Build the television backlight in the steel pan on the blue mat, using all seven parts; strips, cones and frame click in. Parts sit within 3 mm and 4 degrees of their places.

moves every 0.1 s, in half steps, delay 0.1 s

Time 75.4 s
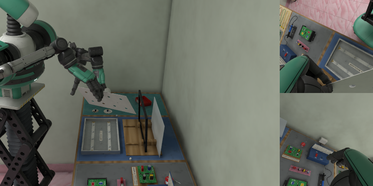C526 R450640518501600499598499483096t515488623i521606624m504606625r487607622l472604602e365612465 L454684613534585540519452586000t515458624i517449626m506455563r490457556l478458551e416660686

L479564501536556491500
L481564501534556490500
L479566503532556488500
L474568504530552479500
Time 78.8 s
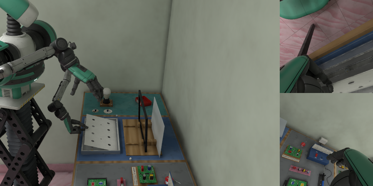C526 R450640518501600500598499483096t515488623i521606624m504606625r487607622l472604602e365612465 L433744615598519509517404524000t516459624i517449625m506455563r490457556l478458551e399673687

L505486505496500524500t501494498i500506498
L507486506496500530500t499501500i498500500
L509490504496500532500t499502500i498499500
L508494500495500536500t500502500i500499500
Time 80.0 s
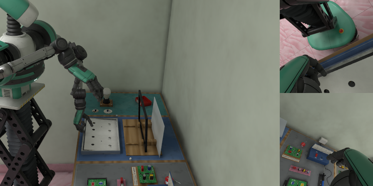C526 R450640518501600500598499483096t515488623i521606624m504606625r487607622l472604602e365612465 L436744616558581506577443529025t515478624i514417622m506458571r490460562l479461557e411659692

Li501511503l500500502
Lr500499501
Lr500499501
L500500500501500502500r500499501
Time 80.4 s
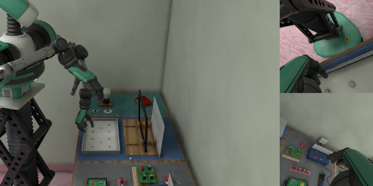C526 R450640518501600500598499483096t515488623i521606624m504606625r487607622l472604602e365612465 L437744616552585505581449530022t515478624i515427625m506456574r490461565l479461559e412658692

L502502501499500518500
L506504500497498534500r500500501
L508506500495498542500
L506506500494500540500
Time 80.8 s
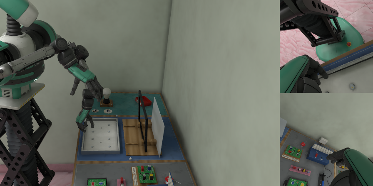C526 R450640518501600500598499483096t515488623i521606624m504606625r487607622l472604602e365612465 L437745616541591505586460530021t515478624i515428625m506456574r490460566l479461559e413659690

L501502498495500526500
L494500498
L490500499
L485500500
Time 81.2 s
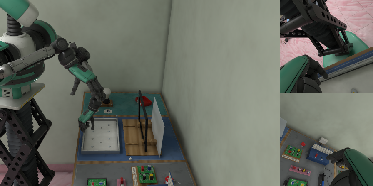C526 R450640518501600500598499483096t515488623i521606624m504606625r487607622l472604602e365612465 L436746616522597503592478531021t515478624i515428625m506456574r490460566l479461559e415660686

L484500500
L484498498
L484488498
L486474498
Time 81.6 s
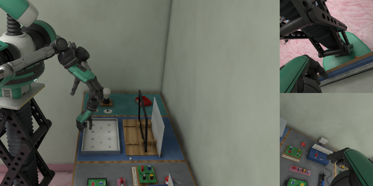C526 R450640518501600500598499483096t515488623i521606624m504606625r487607622l472604602e365612465 L433746616523597503592478531021t515478624i515428625m506456574r490460566l479461559e415660687

L492456500
L498446501
L500462500
hold
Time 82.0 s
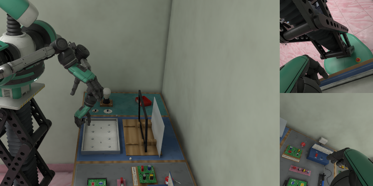C526 R450640518501600500598499483096t515488623i521606624m504606625r487607622l472604602e365612465 L431737616523597503592477531021t515478624i515428625m506456574r490460566l479461559e414656691

hold
hold
hold
Lt500504501i500496501
Lt500514502i500485502
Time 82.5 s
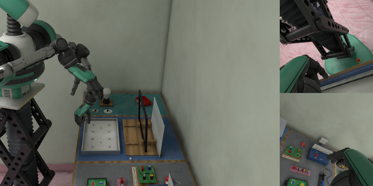C526 R450640518501600500598499483096t515488623i521606624m504606625r487607622l472604602e365612465 L431736616522597503592478531021t515478624i515427625m506456574r490460566l479461559e414656691

Lt500525500i500474500
Lt500528498i500474498
Lt500520497i501483497
L500498500
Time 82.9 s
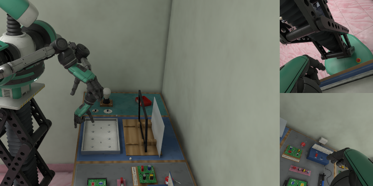C526 R450640518501600500598499483096t515488623i521606624m504606625r487607622l472604602e365612465 L431736616522597503592478531064t515506625i515398625m506456574r490460566l479461559e414656691

hold
hold
L508500494499494502500t500493501i500502501
L518500488499484502500t500487502i499508502
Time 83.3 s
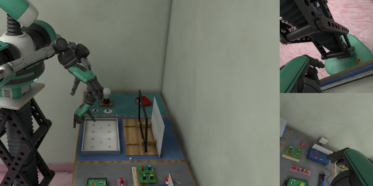C526 R450640518501600500598499483096t515488623i521606624m504606625r487607622l472604602e365612465 L432736615522597503592478533069t515510623i516395624m506456574r490460566l479461559e414657690

L532500479499470504500t500486500i499511502
L543500470497458503500t500488494i500511500
L555500463497448505500t500489488
L563498458497440505500t501489484i500503497e517508475
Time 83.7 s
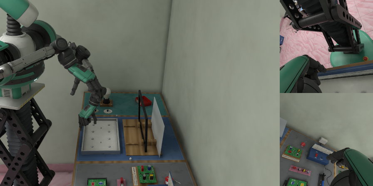C526 R450640518501600500598499483096t515488623i521606624m504606625r487607622l472604602e365612465 L439736610519598507582481554045t515493621i515410627m506456574r490460566l479461559e416658688

L565498455497436505500t501491488i500506489
L568498454497436505500t501489493i501511482
L567500456497436505500t501490498i501510485
L565502457495436505500t501490499i501509493
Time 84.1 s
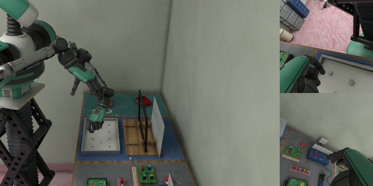C526 R450640518501600500598499483096t515488623i521606624m504606625r487607622l472604602e365612465 L452736601509599512550485585026t517479607i516421611m506456574r490460566l479461559e419661682

L562504460495436503500i501510499
L560506462496436501500t500499500i501506500
L555510465494436498500t500501499i501504498m500500499r500500499l500500499
L552514468495434497500t499505500i500502500m500500501r499500500l500501500
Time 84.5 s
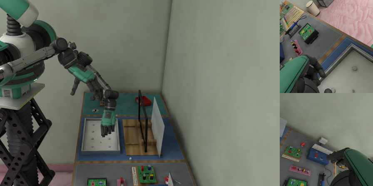C526 R450640518501600500598499483096t515488623i521606624m504606625r487607622l472604602e365612465 L465738592501599511506489599014t517473606i517431608m506456574r490460566l479461559e421664675

L549516469495434497500t500499500i500504500m500500501r499500500
L549518469493436494500i500503501r500500501l500500501
L547518471495436495500i500501500
L547518471495436495500t501492497i502509496m500500498r500499498l501499499
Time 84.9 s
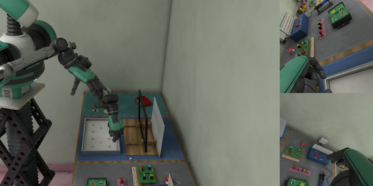C526 R450640518501600499598499483096t515488623i521606624m504606625r487607622l472604602e365612465 L476742584498600506454493588012t517472606i517434608m506456574r490460566l478461560e420669669

L547518469495436495500t500499500i500501500m500500499r500500499l501500500
L547520469495436495500t500496499i500504499r500500499l500500499
L547520471495442497500t500503502i499496502m500500501r500500501l500500501
L545520470497450497500t500502501
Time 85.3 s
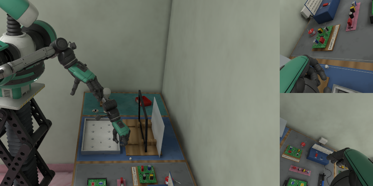C526 R450640518501600499598499483096t515488623i521606624m504606625r487607622l472604602e365612465 L485745578498600502422498563006t517468605i518438607m506457573r490460565l479461559e419673660

L547522469499464496500
L548524467499476496500
L545522470
L536518474501496498500
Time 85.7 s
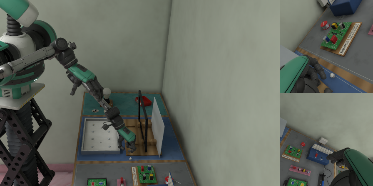C526 R450640518501600499598499483096t515488623i521606624m504606625r487607622l472604602e365612465 L495750571499600499410500543010t517471606i518435608m506457574r490460566l479461560e419675644

L527512482
L518508488
hold
hold
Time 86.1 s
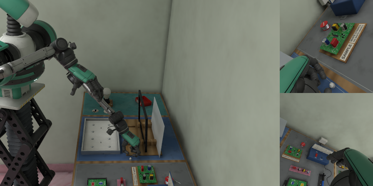C526 R450640518501600500598499483096t515488623i521606624m504606625r487607622l472604602e365612465 L501752567500600500409500542010t517471606i518435608m506457574r490460566l479461560e421672632

hold
L500500500
hold
hold
L502508499
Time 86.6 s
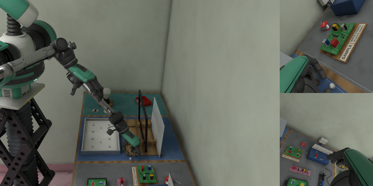C526 R450640518501600500598499483096t515488623i521606624m504606625r487607622l472604602e365612465 L501753567500600500409500542010t517471606i518435608m506457574r490460566l479461560e421672632

L502518499
L501524498
L500524500
L498522499
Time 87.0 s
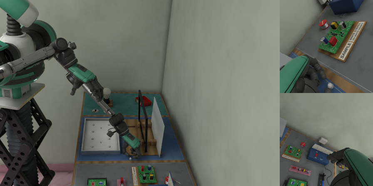C526 R450640518501600500598499483096t515488623i521606624m504606625r487607622l472604602e365612465 L501756567500600500410500543010t517471606i518435608m506457574r490460566l479461560e421670628

L500516500
L499508502
hold
L499502502
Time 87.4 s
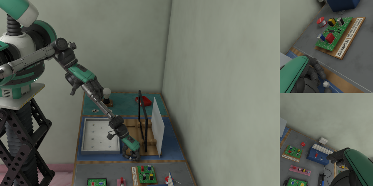C526 R450640518501600500598499483096t515488623i521606624m504606625r487607622l472604602e365612465 L501759567500600500410501543010t517471606i518435608m506457574r490460566l479461560e421669622

L499502502501500502500
hold
hold
Lt500497500i500502500e504496501
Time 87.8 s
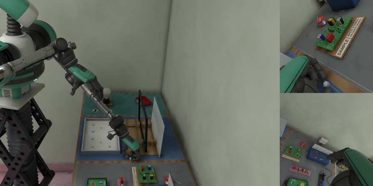C526 R450640518501600500598499483096t515488623i521606624m504606625r487607622l472604602e365612465 L501759567500600500410500543010t517471606i518435607m506457574r490460566l479461560e421668621

L500502500501498498500t500495500i500504500
hold
Li500504501
Li500504501
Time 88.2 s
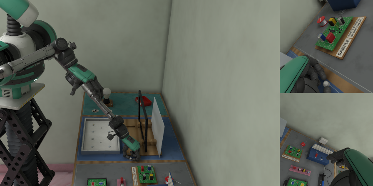C526 R450640518501600500598499483096t515488623i521606624m504606625r487607622l472604602e365612465 L502759567501600500409500542005t517467606i518438607m506457574r490460566l479461560e421667621

Lt500499500i500505500
Lt500498500i500505500
Lt500501500i500501500
Lt500500499i500502499m500500499r500500499l500500499
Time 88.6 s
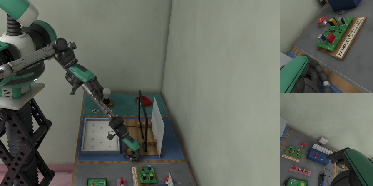C526 R450640518501600500598499483096t515488623i521606624m504606625r487607622l472604602e365612465 L502759567501600500409501542002t517465607i518441608m506457574r490460566l479461560e421667621

Lt501498498i501503498m500500497r500500497l500500497
Ll501500497
L498494499t501497499m500500497r500500497
L498484499i500502500m500500497r500500497l501499498e509504536
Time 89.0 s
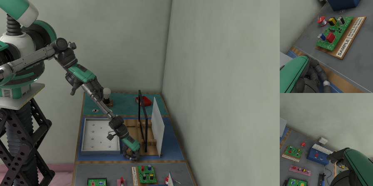C526 R450640518501600500598499483096t515488623i521606624m504606625r487607622l472604602e365612465 L501759567501600500409500542001t518465606i519442607m506456571r490460564l479461558e421668621

L499466502m500500497l500500498
L494454509i500503499m500500497r500500497l500500498
L474456522t500497499m500500497l500500498
L451464537
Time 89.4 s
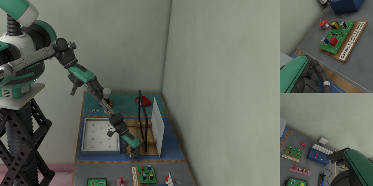C526 R450640518501600500598499483096t515488623i521606624m504606625r487607622l472604602e365612465 L500752568501600501409500542001t518465606i518442607m506456567r490460560l479460555e424670638

L429478552m500499499r500499499l500499499
L411490564
L404498568e460510612
L404498568r500499499
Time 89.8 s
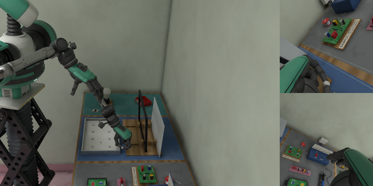C526 R450640518501600500599499483096t515488623i521606624m504606625r487607622l472604602e365612465 L484748580501600500409501541001t518465606i518442607m506456566r490459559l478459553e417674663

L406500568
L409502565
L424512554
L442522541
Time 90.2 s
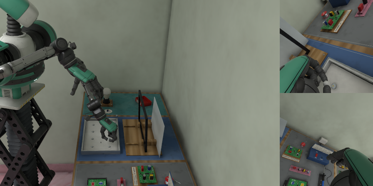C526 R450640518501600500599499483096t515488623i521606624m504606625r487607622l472604602e365612465 L466748592500600500409500541001t518465606i518442607m506456566r490458558l478459553e409674677

L464526526
L479524515
L492514508
L497506503
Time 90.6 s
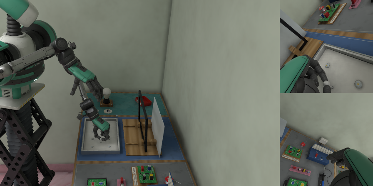C526 R450640518501600500598499483096t515488623i521606624m504606625r487607622l472604602e365612465 L457753599500600499409500541001t518465606i518442607m506456566r490458558l478459553e404674683

hold
hold
L501502498
L501506498
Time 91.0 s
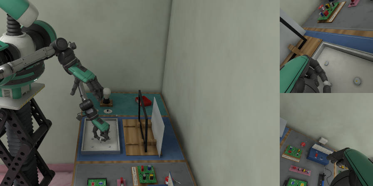C526 R450640518501600500598499483096t515488623i521606624m504606625r487607622l472604602e365612465 L457754599500600500409500541001t518465606i518442607m506456566r490458558l478459553e403674683

L501512498
L500514500
L500512500
L500508500e505498497
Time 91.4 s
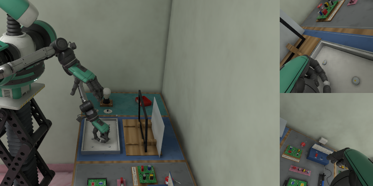C526 R450640518501600500598499483096t515488623i521606624m504606625r487607622l472604602e365612465 L457756599500600500409500541001t518465606i518442607m506456566r490458558l478459553e403675682

hold
hold
hold
Lt500499499i500502499
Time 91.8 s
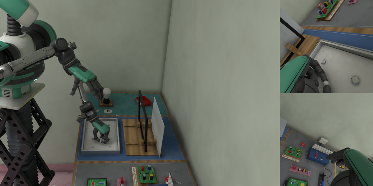C526 R450640518501600500598499483096t515488623i521606624m504606625r487607622l472604602e365612465 L457757599500600500409500541001t517465606i518442607m506456566r490458558l478459553e404675682

L500500500t501500500i500501500
Lt500501500i500499500
Lt500502500i500498500
Li500498500
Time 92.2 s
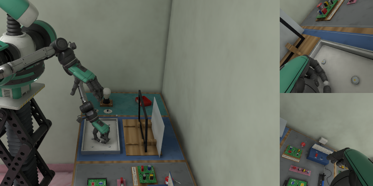C526 R450640518501600500598499483096t515488623i521606624m504606625r487607622l472604602e365612465 L457757599500600500409500541003t517466606i518441608m506455566r490458558l478459553e404675682

hold
L500496500i500499500m500501503r500500502l500500502
L500490500i500499500m500501505r500502503l500501504
L500482500m500500506r500503504
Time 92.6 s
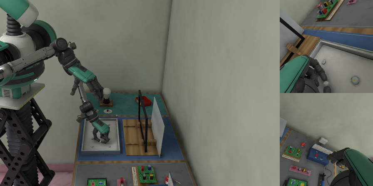C526 R450640518501600500598499483096t515488623i521606624m504606625r487607622l472604602e365612465 L457757599500600500409500542005t517467606i518439608m506456569r490459560l478460555e404674682

L500476500m500500505r500502503l501501503
L500480500m500500502r500500502l501501503
L500490500m500500502r500500502l500500502
Lr500500502l500500501
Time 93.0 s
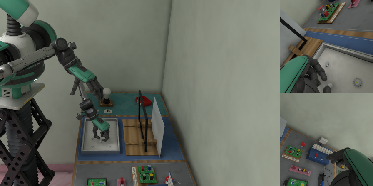C526 R450640518501600500598499483096t515488623i521606624m504606625r487607622l472604602e365612465 L457753599500600500409500541005t517467606i518439608m506456573r490461563l479461559e404673683

L500500500500502500500
Lr500499501
Lr500499501
Lt500495501i500505500
L499500502
